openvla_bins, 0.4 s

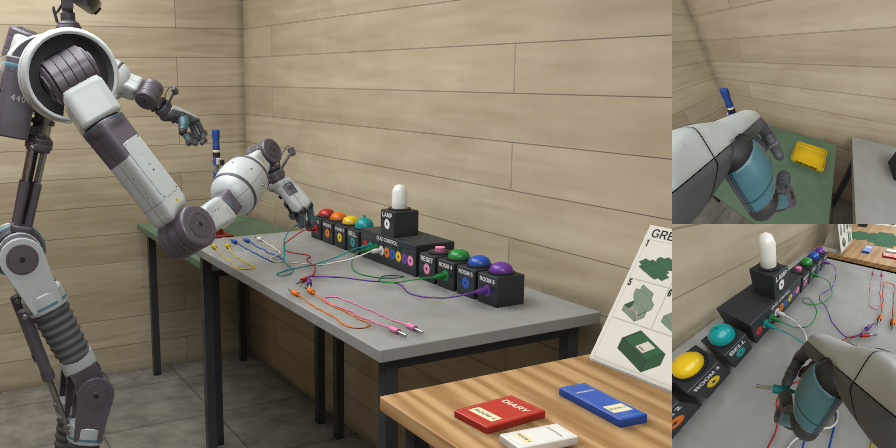R -103 6 2595, 10 76 65, 63 45 -63, 0, tips 24 44 133, 28 71 135, 9 56 79. L -488 -279 3030, 44 90 -2, -39 17 -91, 10, tips 25 -36 133, 26 -80 136, 8 -54 93. Base. Camera 553, -1 -98 -17

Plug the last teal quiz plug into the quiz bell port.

153 143 128 139 179 148 0 128 128 128 128 128 128 128 128 128 128 128 128 128 128 128 22 128 128 128 128 128 128 128 128 128 128 128 128
